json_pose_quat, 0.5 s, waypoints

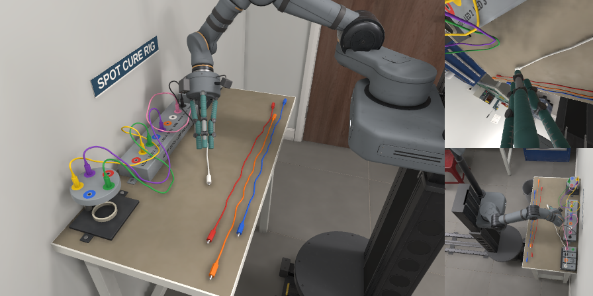R 528 148 79, -25 64 -73, 27 -68 -69, 23. Base. Camera 234 837 632, 26 -75 -61, -95 -32 -1
{"arm": {"position": [0.528, 0.148, 0.079], "rotation": [0.364, -0.913, -0.174, 0.065], "gripper": 0.023}, "base": [0.000, 0.000, 0.000]}

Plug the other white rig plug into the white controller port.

{"arm": {"position": [0.502, 0.193, 0.032], "rotation": [0.502, -0.846, -0.156, 0.090]}}
